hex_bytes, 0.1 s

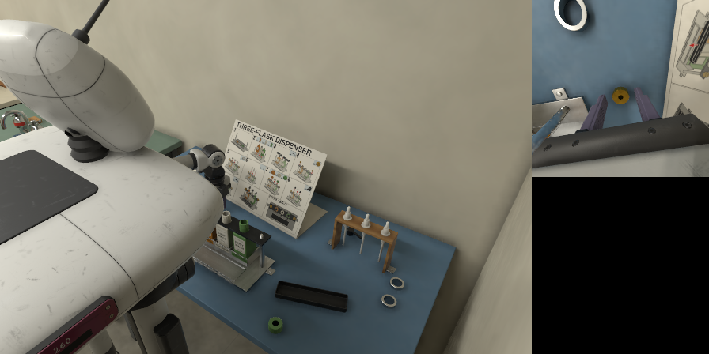R -184 824 1024, -1 100 0, 55 0 83, 48. Base. Camera 852, -1 56 83, 100 1 0

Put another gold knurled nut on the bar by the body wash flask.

7FD80282D8008008008FC800800800
